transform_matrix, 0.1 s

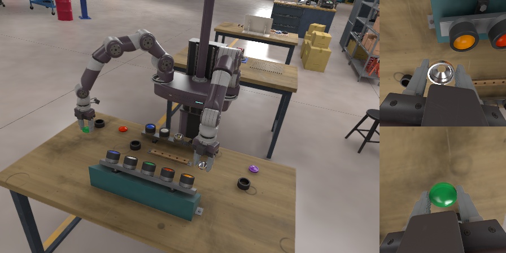R 379 -483 912, 0 0 -100, 1 -100 0, 50. L 543 222 1043, 1 0 -100, -26 -97 0, 50. Base. Camera 1383 393 1752, -82 -24 -53, -34 94 10
right matrix: 1.000 0.005 -0.001 0.379 0.005 -1.000 0.005 -0.483 -0.001 -0.005 -1.000 0.912; gripper: 0.050
left matrix: 0.967 -0.255 0.010 0.543 -0.256 -0.967 0.000 0.222 0.009 -0.003 -1.000 1.043; gripper: 0.050
base: 0.000 0.000 0.000

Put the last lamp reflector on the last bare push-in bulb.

right matrix: 1.000 0.005 -0.001 0.380 0.005 -1.000 0.004 -0.483 -0.001 -0.004 -1.000 0.912; gripper: 0.040
left gripper: 0.040
base: -0.044 0.000 0.000
